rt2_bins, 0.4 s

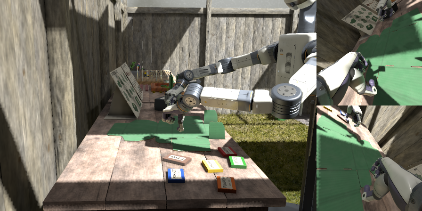R 642 -207 64, 13 16 -98, 65 73 21, 31, tips 16 15 107, 16 79 107, 6 43 74, -10 40 66, -21 39 60. L 672 156 64, 10 -19 -98, -52 83 -21, 30, tips 16 -16 107, 16 -78 107, 6 -44 74, -10 -41 67, -21 -39 60. Base. Camera 789 1378 428, -4 -98 -21, -100 4 0

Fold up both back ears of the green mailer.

0 160 121 93 123 132 125 173 128 128 128 128 128 128 128 128 128 128 128 128 128 128 128 160 129 93 132 130 132 173 128 128 128 128 128 128 128 128 128 128 128 128 128 128 128 128 128 128
